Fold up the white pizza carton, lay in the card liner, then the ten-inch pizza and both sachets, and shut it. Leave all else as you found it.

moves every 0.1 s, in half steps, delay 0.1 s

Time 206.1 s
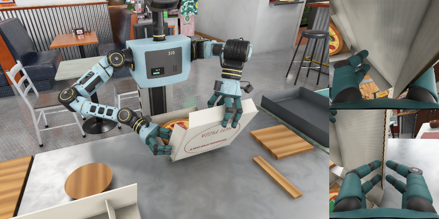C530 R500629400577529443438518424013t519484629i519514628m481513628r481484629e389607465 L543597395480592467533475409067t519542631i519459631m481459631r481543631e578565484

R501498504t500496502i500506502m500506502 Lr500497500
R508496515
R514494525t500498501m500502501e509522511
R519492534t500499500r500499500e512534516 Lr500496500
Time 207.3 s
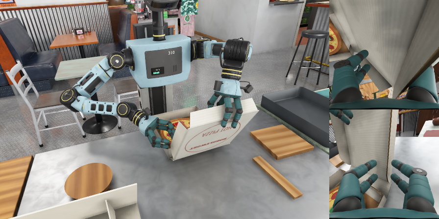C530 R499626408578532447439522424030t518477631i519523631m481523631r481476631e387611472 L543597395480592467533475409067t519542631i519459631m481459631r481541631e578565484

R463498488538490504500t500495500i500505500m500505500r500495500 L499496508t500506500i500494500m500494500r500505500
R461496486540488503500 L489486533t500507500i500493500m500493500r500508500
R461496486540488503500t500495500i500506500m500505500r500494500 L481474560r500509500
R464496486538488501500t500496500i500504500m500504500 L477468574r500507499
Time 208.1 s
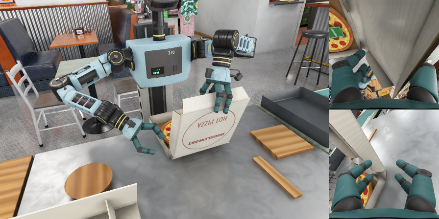C530 R486627403583551477448554433052t518466631i519534631m481534631r481466631e383593466 L537591409480592466533474409081t519550631i519452631m481452631r481551630e587563490

R498514473540486500500t500495500i500505500m500506500r500495500 L473478563r500497501
R507518472538486501500t500496500i500504500r500495500 L473482563
R513518473538486501500t500495500i500505500m500505500r500494500 L472484565
R519520476538488501500t500496500i500505500m500504500 L472488565503500500500t500499500r500498500
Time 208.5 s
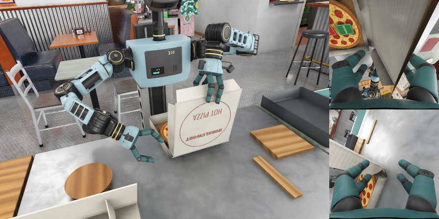C530 R486630398584554497454569444062t518461631i519539631m481539631r481461631e390599460 L533587420480592466533474409081t519549631i519452631m481452631r481550631e590562493

R520520477538488501500t500495500i500506500m500505500r500495500 L473490566503500497500
R521522482537488502500t500496500i500505500m500505500r500495500 L472494565503500495500r500498500
R524524487537488502500t500495500i500505500m500506500r500494500 L472498565505500493500r500498500e502482509
R524526495537488502500t500495500i500504500m500505500 L472502565505498493500
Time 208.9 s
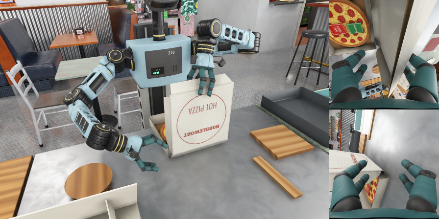C530 R489634394584552516458580458073t518455631i519545631m481545631r481455631e402603452 L528586430482593467533474409081t519549631i519452631m481452631r481549631e593560495

R525526502537488502500t500495500i500505500m500505500r500495500 L472504562505498493500
R521520506538488501500t500496500i500505500m500505500r500496500 L480502544
R522514507535488501500t500497500
R537508515524492500500r500498500 L498500510502500499500
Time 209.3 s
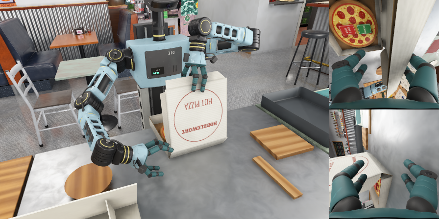C530 R493638394582546535461588474084t518450631i519550631m481550632r481450631e416605446 L523586439486594468533474409080t519549631i519452631m481452631r481549631e593557497

R559502525
R572500533
R577498536
R580498536
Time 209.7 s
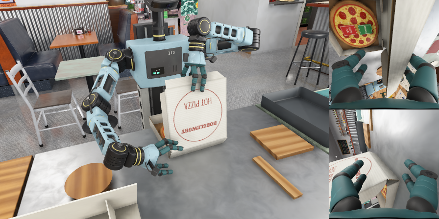C530 R503639398580544540461590480087t518448631i519551631m481552632r481449631e424605444 L523586440486594469533474409080t519549631i519452631m481452631r481549631e593557497

R577498533
R552498523 Lr500498501
hold
R507498505500500500500
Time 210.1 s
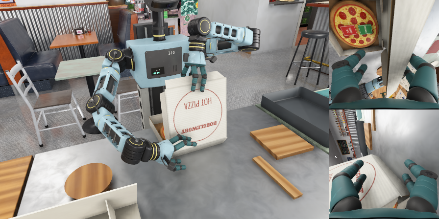C530 R515639403580544540461590480087t518448631i519551631m481552632r481449631e427607444 L523586440486594469533475409080t519549631i519452631m481452631r481549631e593557497

hold
R500498503
Lr500499500
R498498510
R495496518497500500500
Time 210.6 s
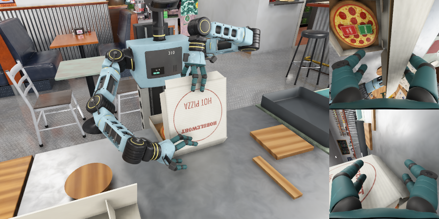C530 R515639403580544541461590480087t518448631i519551631m481552632r481449631e428607444 L523586440486594469533475409080t519549631i519452631m481452631r481548632e593557497

R491496526 L500476503
R489494533496498498500 L498436504503500497500
R491494529 L492412521505500496500r500499499
L480412550506498495500
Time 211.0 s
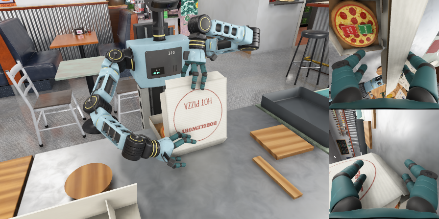C530 R514638407580544540461590479087t518448631i519551631m481552632r481449631e423608446 L524582440486594469533475409080t519549631i519452631m481452631r481548632e592555496

R498498510 L471436579506498495500r500501500
L464464601505498493500
L459490611506498495500
L457506615508498493500
